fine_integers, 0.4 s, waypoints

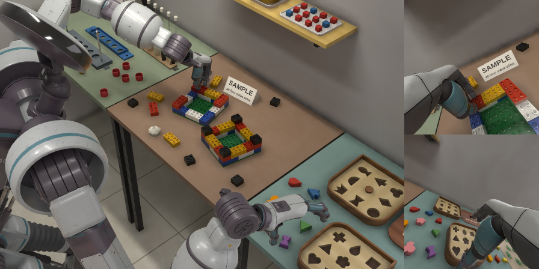R 597 -498 188, 37 -4 -93, 92 -11 38, 119, tips 21 -14 152, 30 130 154, 6 130 155. L 740 326 63, 0 0 -100, -88 -47 0, 12, tips 20 -40 153, 30 -73 155, 6 -72 153. Base. Camera 4 -1107 1281, 34 65 -68, 89 -46 -1
59682,-49751,18833,21168,18795,3696,11900,2134,-1358,15192,2993,12962,15359,577,13030,15450,74011,32591,6321,-26913,16142,-16,1169,2040,-4028,15312,2996,-7278,15470,589,-7196,15345,0,0,0

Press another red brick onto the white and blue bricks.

59852,-49692,18700,21178,18808,3676,11900,2125,-1353,15192,2996,12954,15362,572,13023,15453,73903,32628,4282,-26340,15723,-623,0,2140,-4629,15212,2996,-6978,15370,589,-6996,15445,-2,-9,-2
